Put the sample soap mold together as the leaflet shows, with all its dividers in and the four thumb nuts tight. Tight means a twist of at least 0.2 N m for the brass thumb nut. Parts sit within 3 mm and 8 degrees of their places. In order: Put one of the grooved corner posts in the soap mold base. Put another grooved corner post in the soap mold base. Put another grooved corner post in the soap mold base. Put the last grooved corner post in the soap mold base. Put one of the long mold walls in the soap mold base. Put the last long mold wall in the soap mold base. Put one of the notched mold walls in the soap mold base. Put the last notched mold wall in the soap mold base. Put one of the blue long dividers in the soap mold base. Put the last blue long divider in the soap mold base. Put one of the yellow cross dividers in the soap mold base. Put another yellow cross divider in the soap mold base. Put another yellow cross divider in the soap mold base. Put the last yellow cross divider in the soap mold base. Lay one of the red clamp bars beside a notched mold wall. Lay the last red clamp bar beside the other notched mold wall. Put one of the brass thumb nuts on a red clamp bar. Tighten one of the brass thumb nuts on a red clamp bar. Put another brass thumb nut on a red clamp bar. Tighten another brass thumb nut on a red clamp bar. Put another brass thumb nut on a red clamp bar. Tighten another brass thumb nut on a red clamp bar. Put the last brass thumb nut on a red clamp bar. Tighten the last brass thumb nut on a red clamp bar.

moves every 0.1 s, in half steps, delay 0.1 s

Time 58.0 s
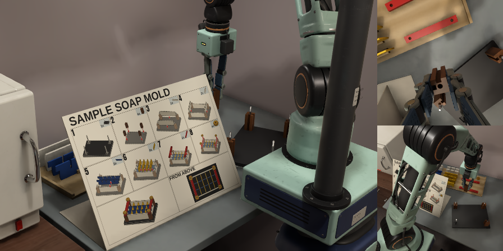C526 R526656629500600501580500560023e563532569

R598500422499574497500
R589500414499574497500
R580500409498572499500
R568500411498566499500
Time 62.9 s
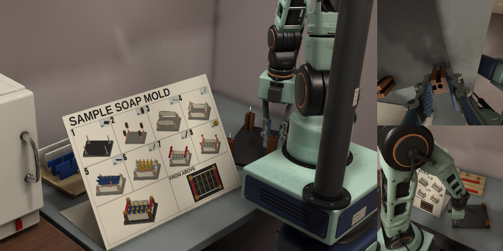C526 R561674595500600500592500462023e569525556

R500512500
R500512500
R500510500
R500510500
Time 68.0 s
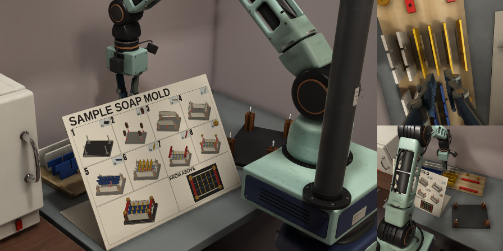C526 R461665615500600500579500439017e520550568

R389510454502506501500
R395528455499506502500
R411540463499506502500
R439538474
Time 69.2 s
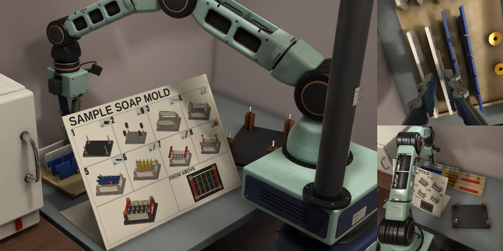C526 R427676600500600500575500434017e499572563

R502536501
R500522500
R500512500
hold
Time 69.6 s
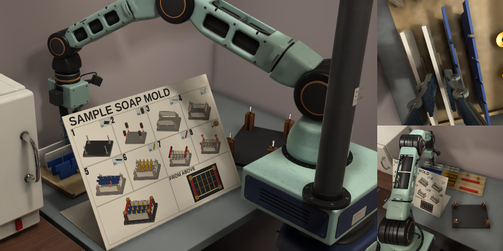C526 R427683600500600500575500434017e498576564

hold
R500498500500500500482
hold
hold
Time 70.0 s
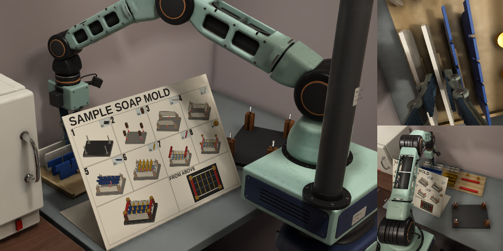C526 R427684600500600500575500434016e498576564

hold
hold
hold
hold
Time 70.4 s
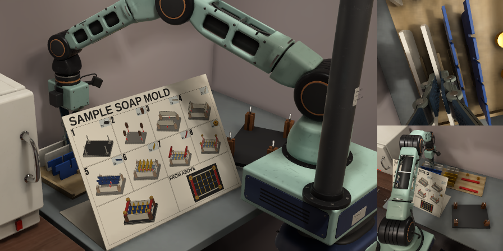C526 R427684600500600500575500434005e498576564

hold
R500482500
R500462500
R500434500
R502414501
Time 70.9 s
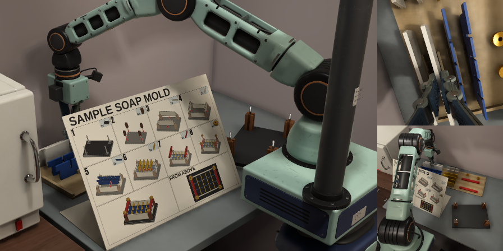C526 R427678600500600500575500434005e499574564

R513406506500498500500
R527412513
R557440529498496499500
R584468542498494499500
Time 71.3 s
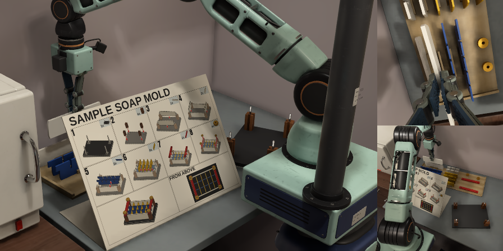C526 R431658603499600501576501435005e505563562

R602486550500492500500
R610494552501490498500
R610500552499490497500
R614500553499492497500
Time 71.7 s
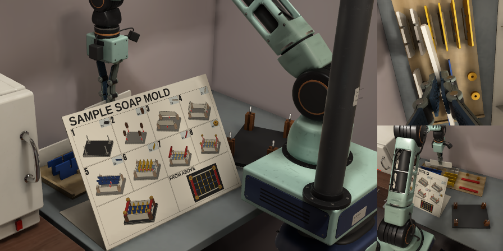C526 R454656614499600501580501440005e518550566

R616500550500492500500e566466520
R615500547500490500500
R616500545501490498500
R614500545499492497500
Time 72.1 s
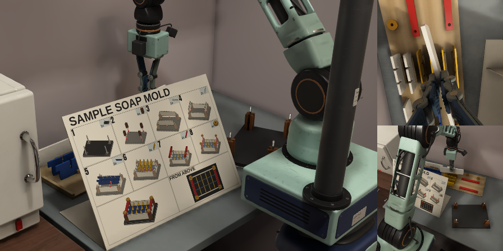C526 R480656625499600501584502446005e532543570

R617498542499492497500
R620498541500492500500
R619500534500492500500
R620500527501490498500
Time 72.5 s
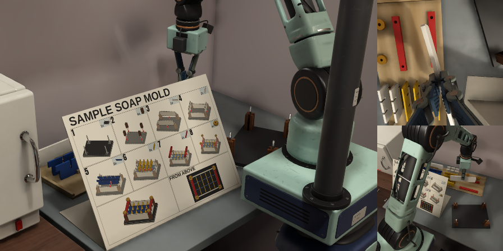C526 R506656634499600500587501451005e544538572

R622500517501490498500
R620498503500492500500
R610500477500492500500
R589500456501492498500
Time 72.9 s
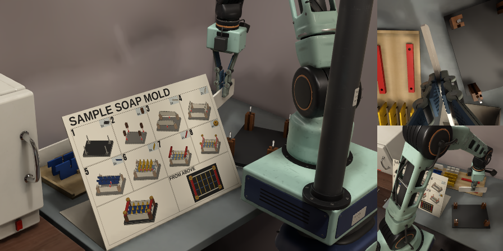C526 R533656637498600501591502458005e556534571

R555504453499494497500
R523512465
R506534483
R500550496
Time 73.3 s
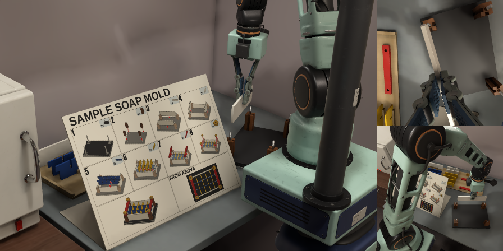C526 R543658628499600501592501461005e562529565

R498548499e499516530
R499534502
R500516500
hold
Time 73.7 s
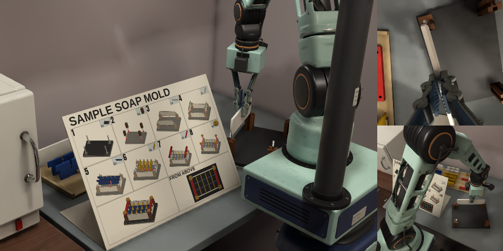C526 R543667628500600500592501461005e561533571

hold
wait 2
R500502500
R500504500
R500508500
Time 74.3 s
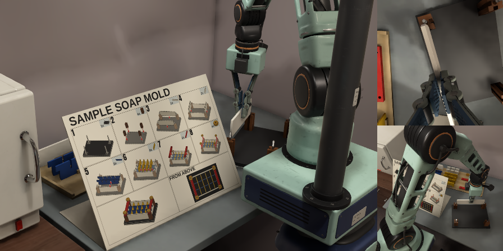C526 R543668628499600500592501461005e561533571

R500510500
R500512500
R501510498
R501510498
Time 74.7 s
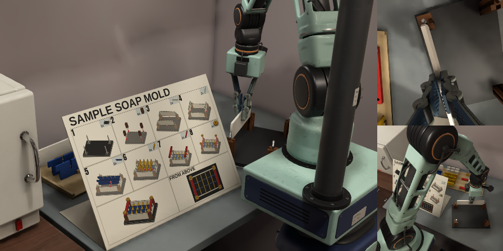C526 R543670628499600500592501461005e561534572

R500512500
R500512500
R500510500
R500510500
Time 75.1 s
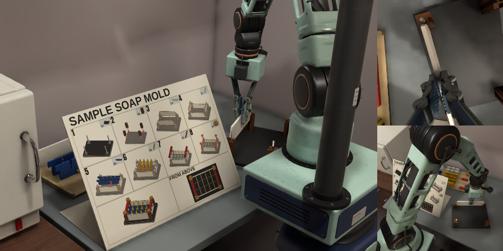C526 R543673628499600500592501461005e560535574

R500510500
R500510500
R500512500
R500512500
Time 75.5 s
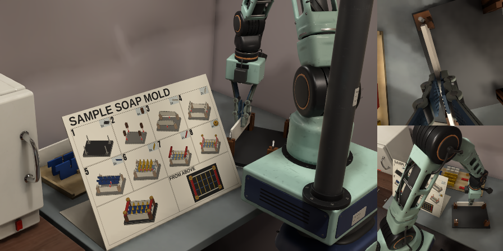C526 R543675628499600500592501461005e560536575

R500510500
R500510500
R500510500
R500510500
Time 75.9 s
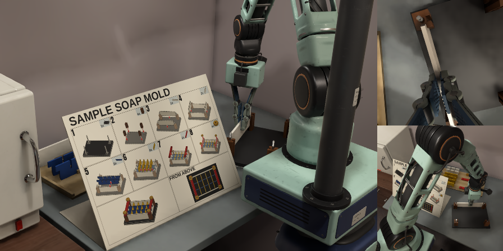C526 R543678628499600500592501461005e559537577

R500512500
R498512499
R500510500
R500510500
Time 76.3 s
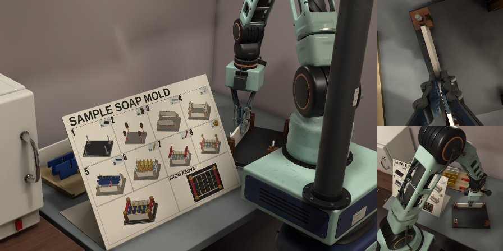C526 R543680628499600500592501461005e559539579

R500510500
R500506500
R500500500
hold
hold
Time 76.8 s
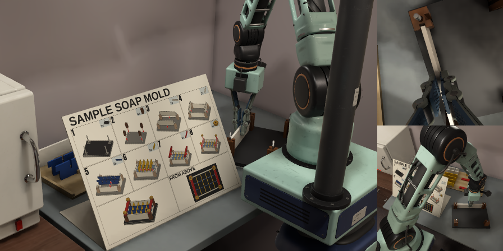C526 R543681628499600500592501461005e558539580

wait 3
R500500500500500500514
R500500500500500500510
hold
hold
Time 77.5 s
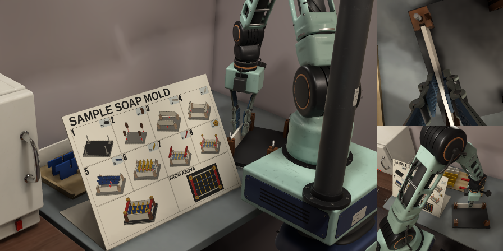C526 R543681628499600500592501461016e558539580

R500496500
R500480500
R499460502
R495438502500500500503
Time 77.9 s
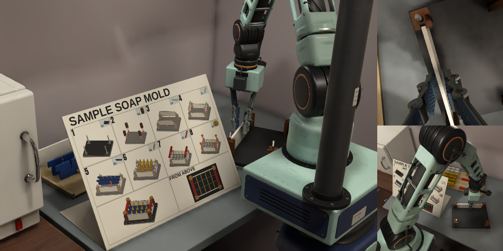C526 R543679628499600500592501461016e559538578

R482430505
R450450512500504500500
R420476520498506499500
R395494521498508499500
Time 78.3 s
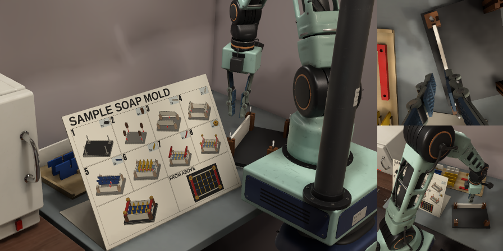C526 R538666629499600501592501460019e558533571

R380500521500510500500
R374500514500508500500
R372500509500508500500
R373502502502510501500
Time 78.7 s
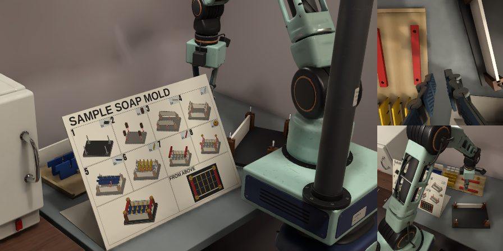C526 R512665633500600500589500454019e546539575

R372500495502510501500
R373500489501508503500
R372500482501508503500
R375500475502510501500e440540496
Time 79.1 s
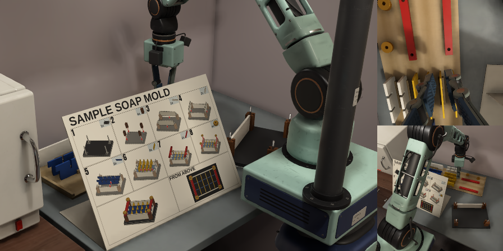C526 R484665632500600500585500448019e531547575

R376500468502510501500
R381502462501508503500
R380502455499508502500
R384500450500510500500
